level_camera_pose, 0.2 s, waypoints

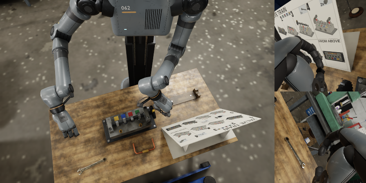R -339 825 161, -11 91 -39, 65 -23 -73, 11, tips 17 27 107, 26 66 109, 6 44 75, -13 40 66. L 131 843 279, 1 100 -1, -90 1 45, 2, tips 17 -32 107, 25 -56 109, 6 -45 64, -13 -42 56. Base. Camera 1819, 0 90 43, 100 0 0
R415706290489591461565477427011t500500500i500500500m500500500r500500500 L533711320501600499410501545002t500500500i500500500m500500500r500500500 B500500500

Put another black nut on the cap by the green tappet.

R415706290489591461565477427012t500499500i499500500 L521712316500600499420500560000t501495498i500506497
